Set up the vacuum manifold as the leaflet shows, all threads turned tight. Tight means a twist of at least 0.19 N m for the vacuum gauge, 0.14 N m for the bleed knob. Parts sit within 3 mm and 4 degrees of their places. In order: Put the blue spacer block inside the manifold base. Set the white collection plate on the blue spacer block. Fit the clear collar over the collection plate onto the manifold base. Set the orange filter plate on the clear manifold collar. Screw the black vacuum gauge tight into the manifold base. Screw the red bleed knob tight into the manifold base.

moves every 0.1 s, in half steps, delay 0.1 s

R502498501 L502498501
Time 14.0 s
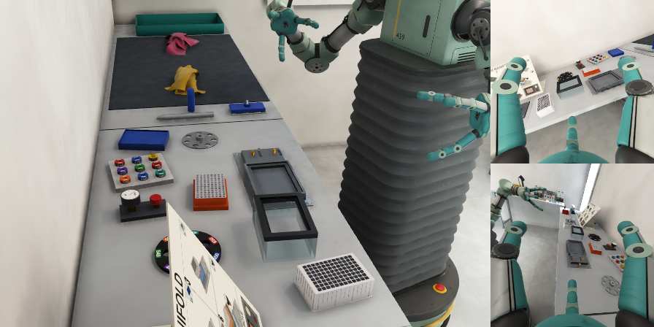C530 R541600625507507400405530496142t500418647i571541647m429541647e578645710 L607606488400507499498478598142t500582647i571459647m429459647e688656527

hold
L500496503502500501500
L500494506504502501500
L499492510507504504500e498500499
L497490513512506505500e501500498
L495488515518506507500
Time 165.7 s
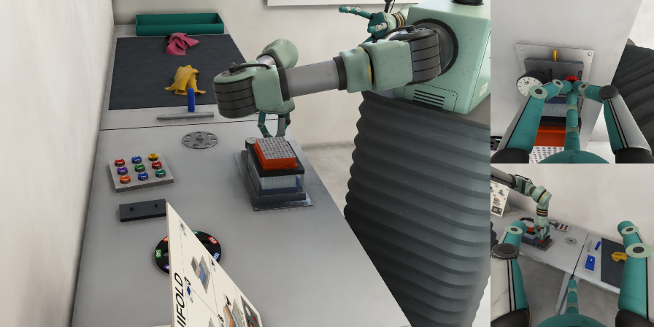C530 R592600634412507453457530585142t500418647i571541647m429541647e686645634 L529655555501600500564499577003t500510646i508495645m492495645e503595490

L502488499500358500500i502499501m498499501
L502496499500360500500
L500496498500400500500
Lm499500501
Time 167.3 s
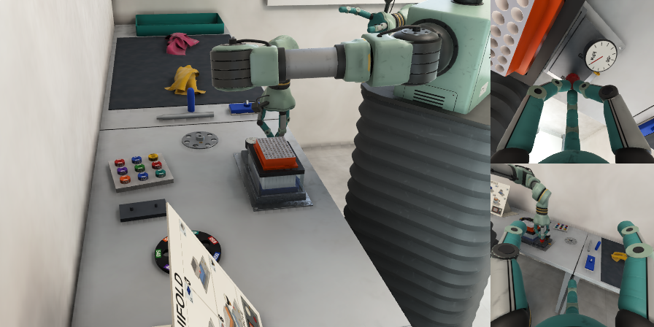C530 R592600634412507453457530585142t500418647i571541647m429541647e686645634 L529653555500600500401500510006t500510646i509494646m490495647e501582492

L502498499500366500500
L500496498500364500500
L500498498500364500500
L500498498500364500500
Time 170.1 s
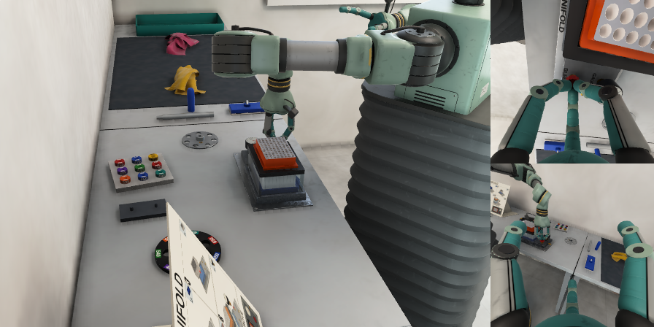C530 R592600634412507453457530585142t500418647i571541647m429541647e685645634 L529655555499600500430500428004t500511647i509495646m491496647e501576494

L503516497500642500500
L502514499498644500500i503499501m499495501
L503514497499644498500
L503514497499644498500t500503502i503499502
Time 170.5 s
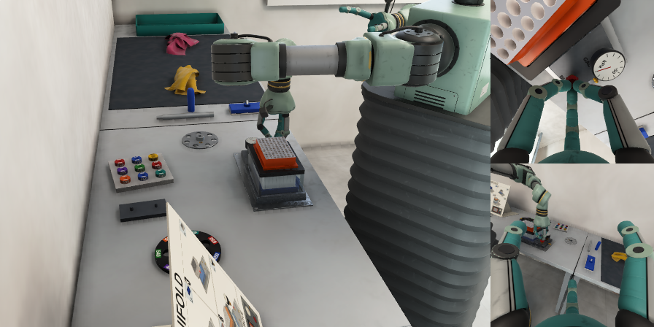C530 R592600634412507453457530585142t500418647i571541647m429541647e685645634 L529655555499600500400499506004t500510646i509495646m492495646e501579493

L503514497499644498500m498496502
L505514497498644500500t500504502
L505514497498644500500m497497502
L503514497500644498500t500505502
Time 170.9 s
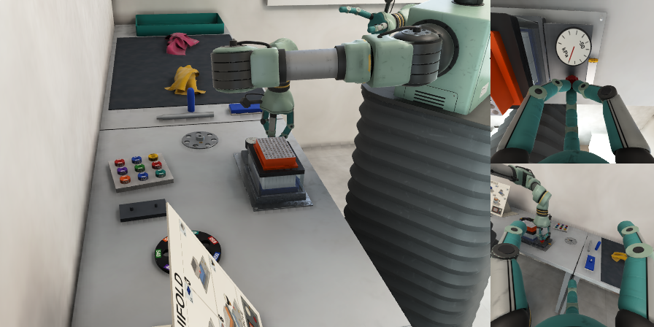C530 R592600634412507453457530585142t500418647i571541647m429541647e686645634 L529655555499600500441499580005t500510646i509494646m492494646e501583492

L503514495499644498500e506542493
L503514495499642498500m496497502
L503512495498644500500t500505502
L503510497498636500500m496498502
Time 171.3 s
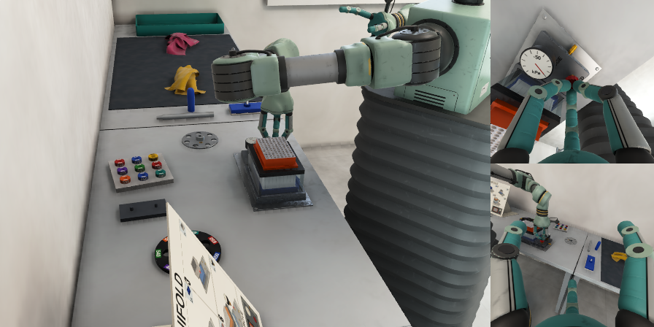C530 R592599634412507453457530585142t500418647i571541647m429541647e686645634 L529655556499600500523500597005t500510646i509494646m492494646e502588491

L503510497500596500500t500506502m495498502
L503510497500548498500
hold
L503510495499504498500
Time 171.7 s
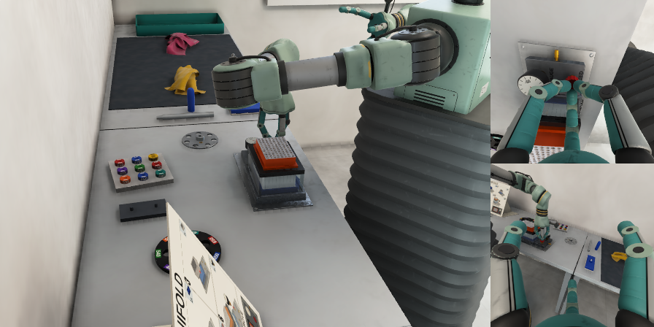C530 R592600634412507453457530585142t500418647i571541647m429541647e686645634 L529655556499600501568500573005t500511646i508494646m491494646e502591491

Li504500502
L503508495498494500500
L503496497498452500500i505500502
L503486497500404500500t500505503m495497503
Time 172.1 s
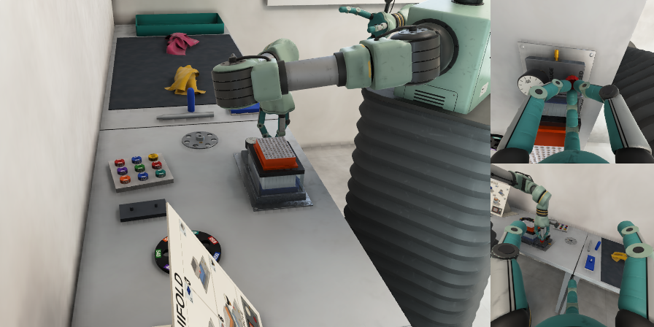C530 R592600634412507453457530585142t500418647i571541647m429541647e686645634 L529655555500600500567500575006t500511646i509495646m491494646e502591490

L503484497500370500500m496498502
L503488497500358500500t500498499i499499500m500501500
L503494497500356500500t500496498i497500499m503502498
L502496499500354500500t500496498
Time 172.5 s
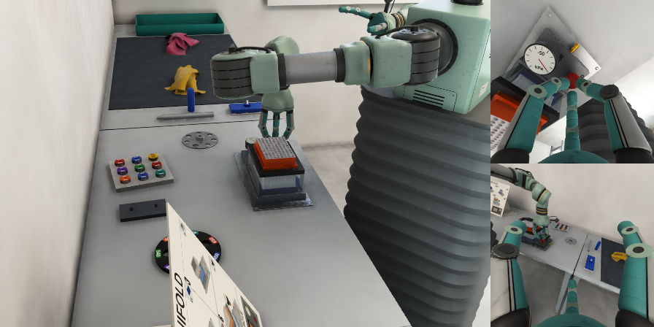C530 R592600634412507453457530585142t500418647i571541647m429541647e686645634 L529653555500600500496500600013t500514648i512494648m487492648e501586491

L500498498500354500500m503502499
L500498498500354500500i499500499
L500498498500354500500
L500498498500356500500
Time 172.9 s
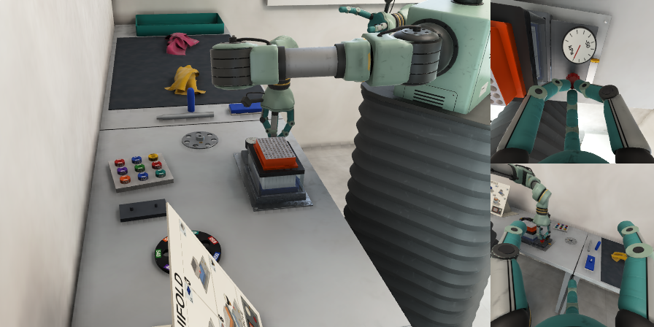C530 R592600634412507453457530585142t500418647i571541647m429541647e686645634 L529653555500600500419500559007t500512647i510495647m490494647e501581492

L500498498500356500500
L500498498500356500500
L502498499500354500500
L502498499500354500500
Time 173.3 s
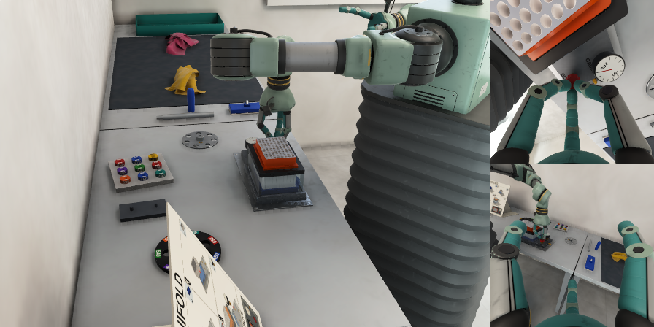C530 R592600634412507453457530585142t500418647i571541647m429541647e686645634 L529653555500600500403500474006t500512647i510494646m491495647e501577493

L502498499500354500500
L500496498500356500500
L500498498500356500500
L500498498500354500500
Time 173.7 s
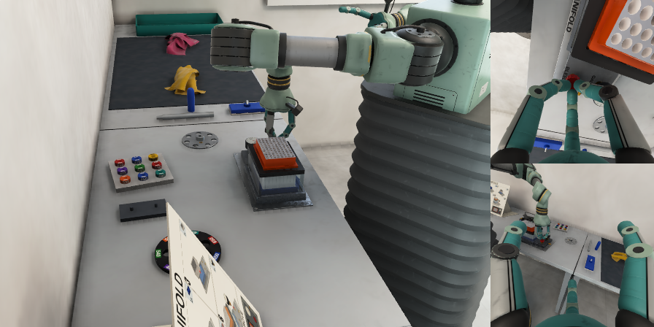C530 R592600634412507453457530585142t500418647i571541647m429541647e686645634 L529653555500600500460500408006t500512647i510494646m491495647e501573494

L502498499500354500500
L502496499500354500500
L502498499500356500500
L500502498500356500500
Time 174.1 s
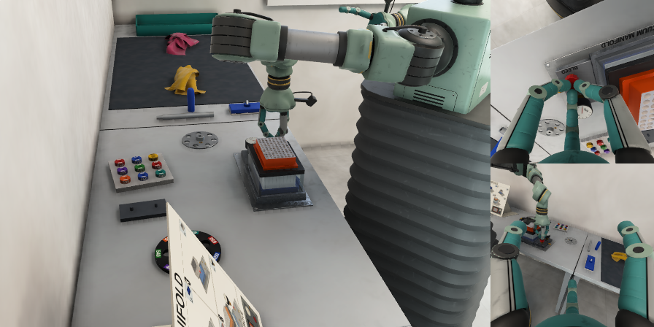C530 R592600634412507453457530585142t500418647i571541647m429541647e686645634 L529653555500600500547500412006t500512647i510494646m491495647e501568496

L500514498500354500500e501496513
L500522498500370500500e499508510
L500520498500454500500
L503514497500550500500
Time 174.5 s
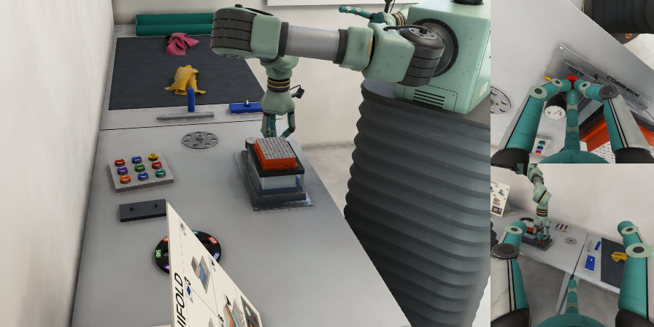C530 R592600634412507453457530585142t500418647i571541647m429541647e686645634 L529655555500600500597500476006t500512647i510495646m491495646e501566498

L503514497500620500500
L501514496498642500500t500498499m499499501
L501514496498648500500i501500501
L501514496498648500500m499498501
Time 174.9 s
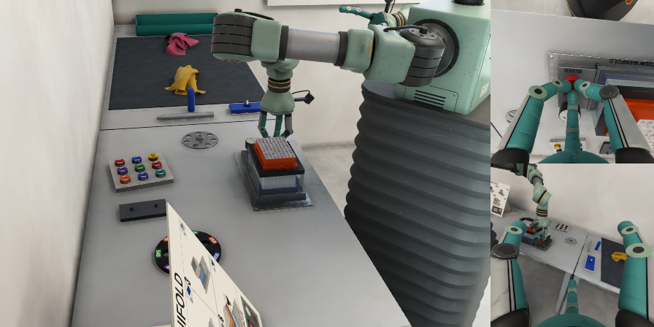C530 R592600634412507453457530585142t500418647i571541647m429541647e686645634 L529655555499600500563501422006t500512647i509495646m491496646e501568497

L501514496499648498500i501499502m499498502
L501514496499648498500t500497499i502499502m499497502
L501514496499648498500
L501514496500648500500t500496499i502499502m499496502
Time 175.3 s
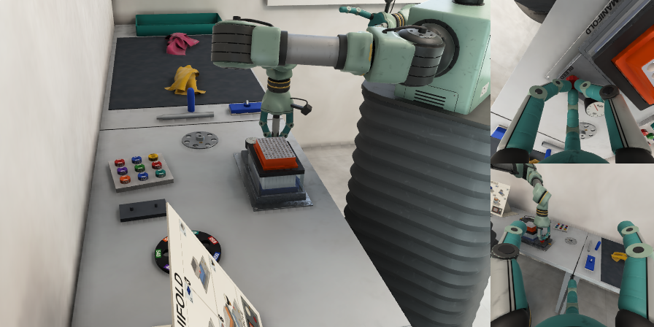C530 R592600634412507453457530585142t500418647i571541647m429541647e686645634 L529655555500600500478500402006t500513647i509495646m491496646e501572496

L503514497500648500500
L502514499500648500500
L502514499498648500500t500496498i503498502m498495502
L502514499498648500500t500495498i503498503
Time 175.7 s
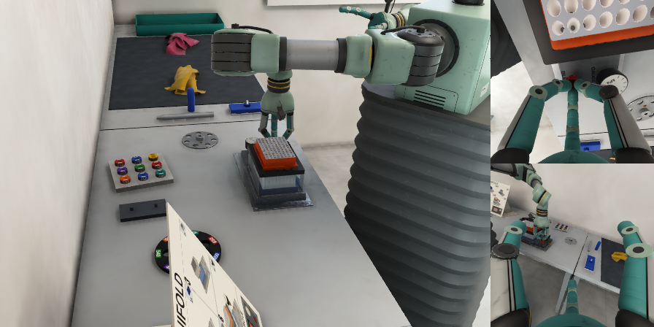C530 R592600634412507453457530585142t500418647i571541647m429541647e686645634 L529655555500600500410500456006t500512647i509495646m491496646e501575494

L502514499500648500500m498495503
L503514497500648500500t500495498m498495503
L505514497500648500500t500495498i503498503m498494503
L505514497498648500500m497494503
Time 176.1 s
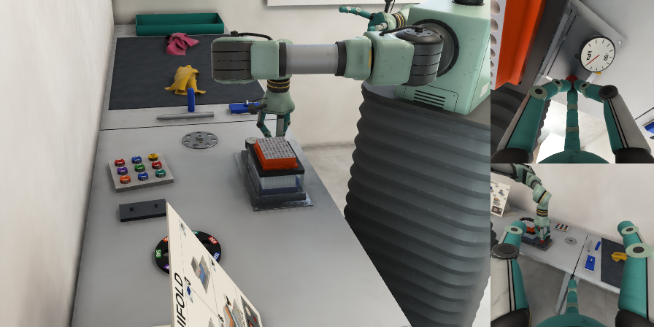C530 R592600634412507453457530585142t500418647i571541647m429541647e686645634 L529655555499600500410499543005t500512647i509495646m492496646e501579493

L505514497498648500500
L505516495499648498500
L503516495500648498500t500495497m496495502
L503516495500648498500i503499502
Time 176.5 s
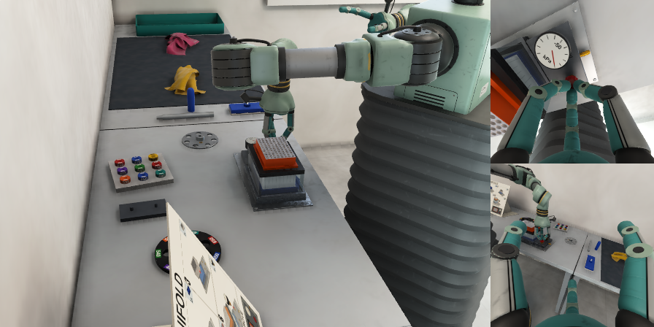C530 R592600634412507453457530585142t500418647i571541647m429541647e686645634 L529655556499600500477500597005t500511647i509494647m492495647e501582493

L504514493500648498500m495495502
L503510495498640500500t500502501i504500503
L503510495498598500500t500504502m496495503
L503510495498550500500i505500503m496495503
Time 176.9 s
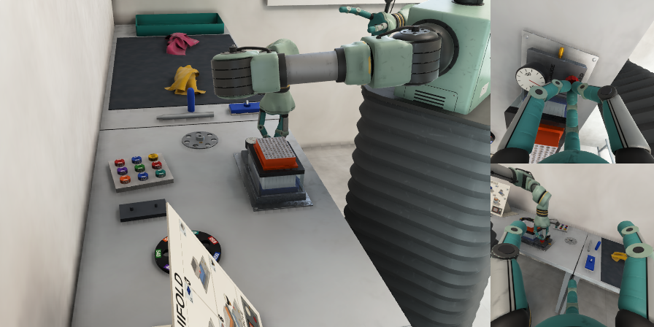C530 R592600634412507453457530585142t500418647i571541647m429541647e686645634 L529655556499600500559500580004t500508645i508494647m491494646e501586492

L503510495500516498500
Li506500502
hold
L501508494499494498500i506500502m496496503
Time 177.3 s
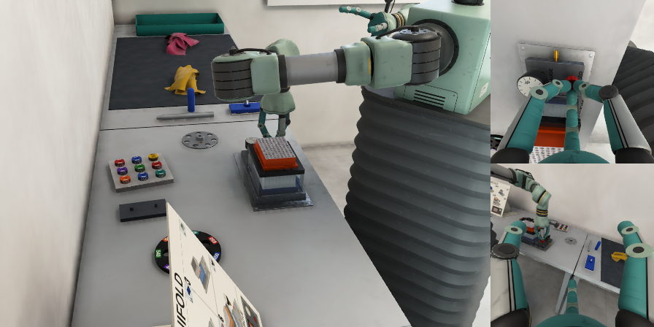C530 R592600634412507453457530585142t500418647i571541647m429541647e686645634 L529655556499600501569500573005t500511646i508494647m491494647e502587491

L501498494499454498500i506500502
L501488494499408498500
L501486496500376500500m495497502
L501488496500366500500i500499500m497499501
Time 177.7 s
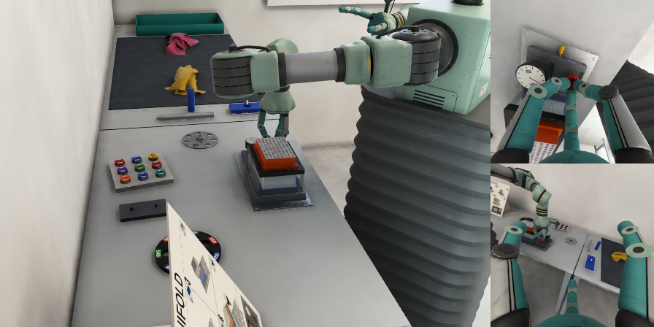C530 R592600634412507453457530585142t500418647i571541647m429541647e686645634 L529654555500600500540500591010t500511646i513495648m489491649e501585491

L502492499500364500500i497500498m502503498
L502496499500362500500i496500498m503504498
L502498499500362500500
L500498498500362500500
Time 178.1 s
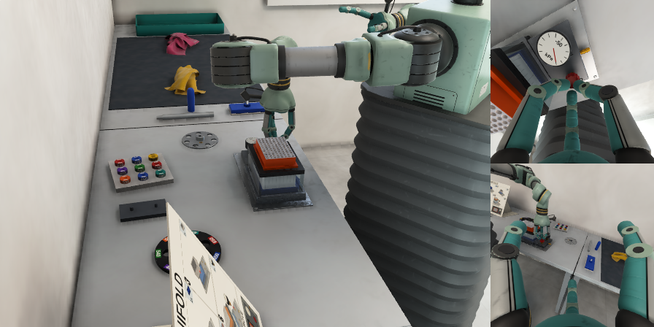C530 R592599634412507453457530585142t500418647i571541647m429541647e686645634 L529653555500600500459500591008t500511646i511494647m489493647e501580492

L500498498500362500500
L500498498500362500500
L502498499500362500500
L502498499500364500500
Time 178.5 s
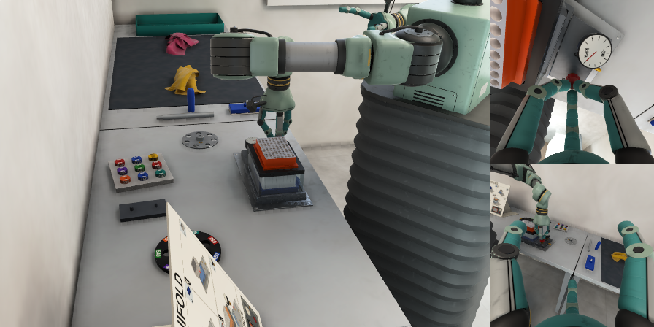C530 R592600634412507453457530585142t500418647i571541647m429541647e686645634 L529653555500600500404500529007t500511646i510494647m490494647e501576493

L502498499500364500500
L500496498500364500500
L500498498500362500500
L500498498500362500500
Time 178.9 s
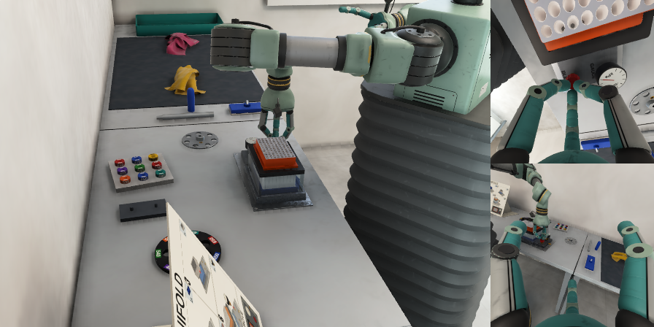C530 R592600634412507453457530585142t500418647i571541647m429541647e686645634 L529653555500600500415500448007t500511646i510494647m490494647e501573494

L500498498500362500500
L500496498500362500500
L502498499500362500500
L502498499500362500500
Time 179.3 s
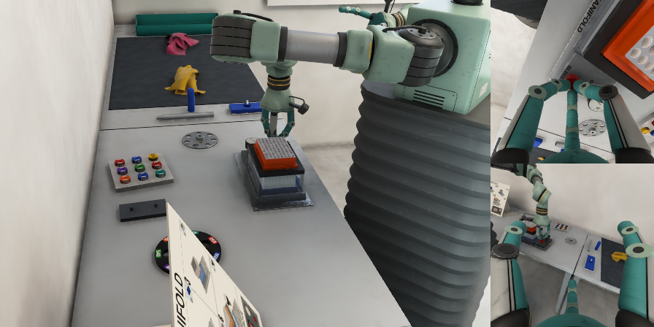C530 R592600634412507453457530585142t500418647i571541647m429541647e686645634 L529653555500600500484500401007t500511646i510494647m490494647e501569496

L502500499500362500500
L500502498500364500500
L500512498500364500500
L500522498500378500500
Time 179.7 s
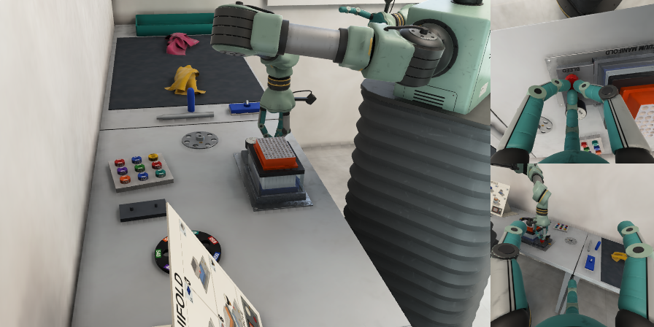C530 R592600634412507453457530585142t500418647i571541647m429541647e686645634 L529654555500600500563500422007t500511646i510494647m490494647e502565498

L500520498500456500500
L503514497500546500500
L501514496500614500500
L501514496500634500500t500501501
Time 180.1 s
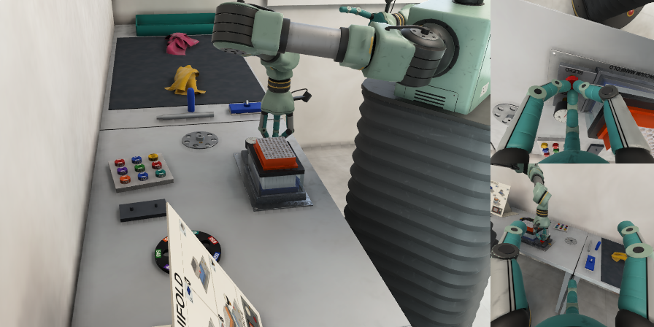C530 R592599634412507453457530585142t500418647i571541647m429541647e686645634 L529655555499600500575501434005t500510646i509494646m491495646e502564499

L501514496500640498500i501501501
L501514496498640500500
L500514498498640500500m500498501
L500514498500640500500t500502501
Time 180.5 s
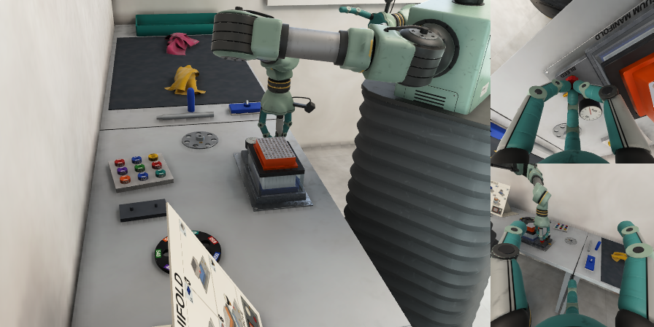C530 R592600634412507453457530585142t500418647i571541647m429541647e686645634 L529655555500600500501500400005t500510646i509494646m490496646e501567497

L500514498500640498500m500497501
L501514496500640498500
L500514498500640500500i502500502
L500514498500642500500t500501502m499497502
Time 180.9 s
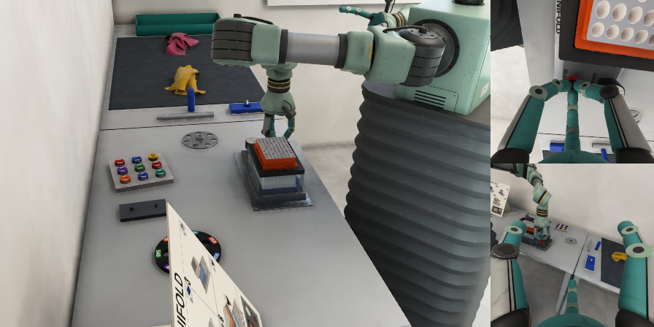C530 R592600634412507453457530585142t500418647i571541647m429541647e686645634 L529655555500600500426500433005t500511646i509495646m491496646e501571496

L500514498500642500500m499496502
L500516498500640500500i503500502
L502516499500640500500
L502516499500640498500i503500501m498497501
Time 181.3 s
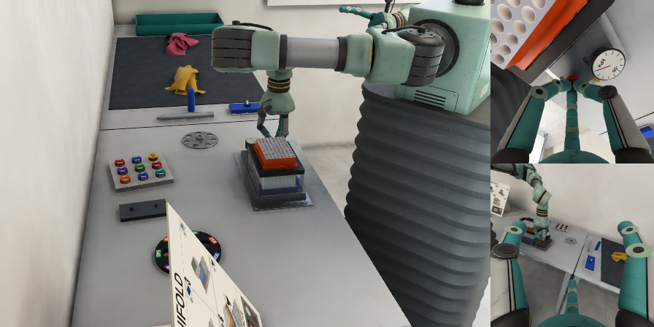C530 R592599634412507453457530585142t500418647i571541647m429541647e686645634 L529655555499600500401499512005t500510647i509495647m492494647e501574495

L502516499499640498500
L502516499499640498500
L505516497498640500500m497498501
L505516497500640500500t500503501
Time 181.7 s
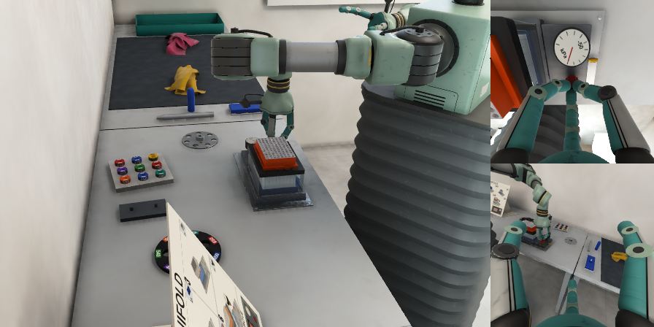C530 R592600634412507453457530585142t500418647i571541647m429541647e686645634 L528655555499600500443500582005t500509647i509494646m492493646e501577494

L505516495499640498500m496499501
L505514495499642498500t500504502m497499502
L503512495499642498500m497498502
L503510495498634500500t500505502i505502502
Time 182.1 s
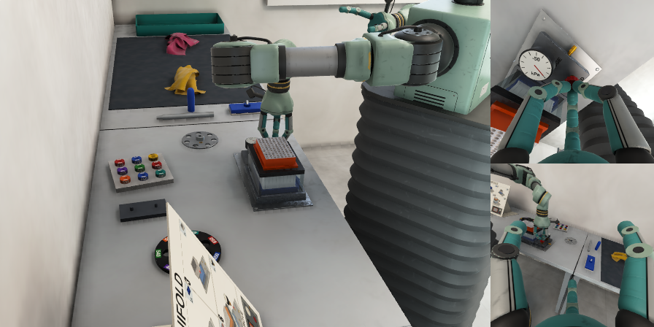C530 R592600634412507453457530585142t500418647i571541647m429541647e686645634 L529655556499600500524500597004t500509646i508493646m490495646e501581493

L503510495498594500500i505502502m498497502
Lt500505502i505502502
Lt500505502m498496502
Li505502502
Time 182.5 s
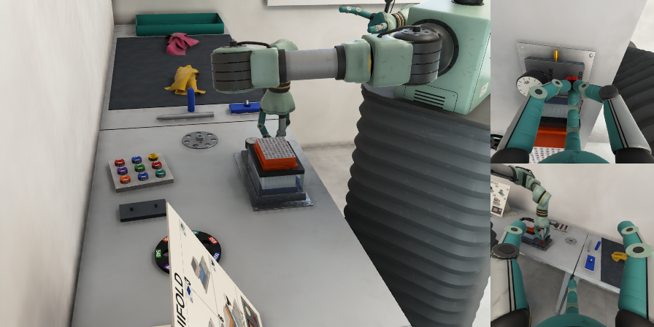C530 R592600634412507453457530585142t500418647i571541647m429541647e686645634 L529655556499600500568500573005t500510646i509494646m490496646e501583492

Lm499495502
L501508494500498498500t500509502i509500502m495492502
L501494494500476498500t500520502i518494502m486487502
L501478496500448500500t500525501i523491501m481485501
L501468496498416500500t500510499i522490500m480487501
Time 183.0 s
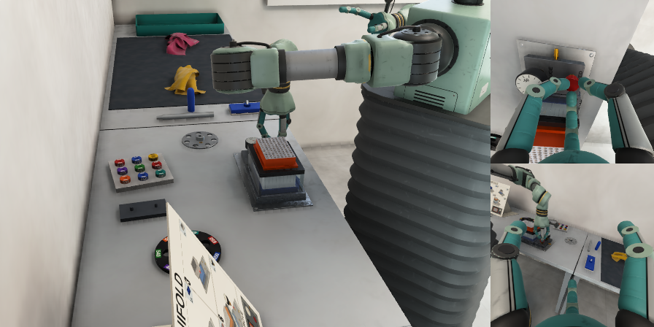C530 R592600634412507453457530585142t500418647i571541647m429541647e686645634 L529655555500600500562500578027t500524648i518493647m484488647e501583492

L502466499500394500500t500499498i505495499m495499499
L503478497500382500500t500494499i496499499m501503499
L502488499500378500500i493501500m505505500
L500496498500378500500i495501500m503503500
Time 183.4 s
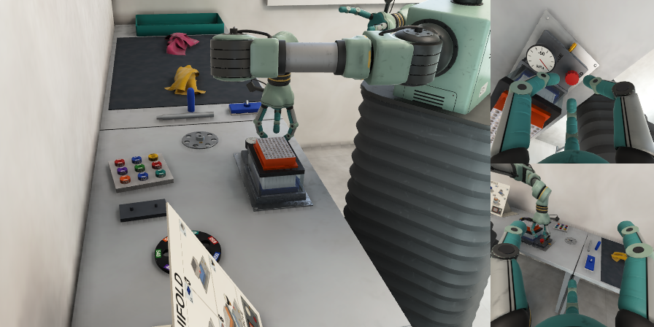C530 R592600634412507453457530585142t500418647i571541647m429541647e686645634 L529650555500600500503500600043t500527646i527486647m474484647e501577492

L500498498500378500500i497501500m502502500
L500500498500378500500
L502500499498386500500
L502514500487420501500
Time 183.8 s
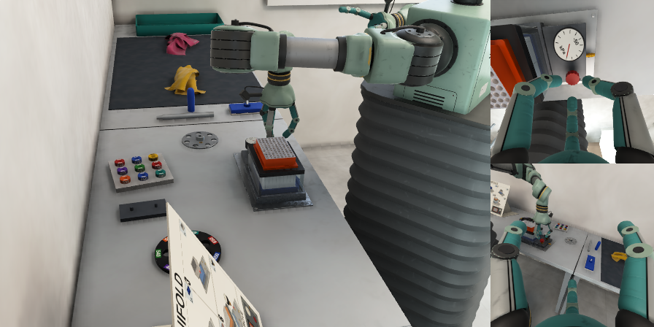C530 R592600634412507453457530585142t500418647i571541647m429541647e686645634 L529650555500600500434500575038t500526646i523487647m476486647e501573493

L501528502477460502500
L501540502469490500500
L501540502469500498500
L501532502478500499500
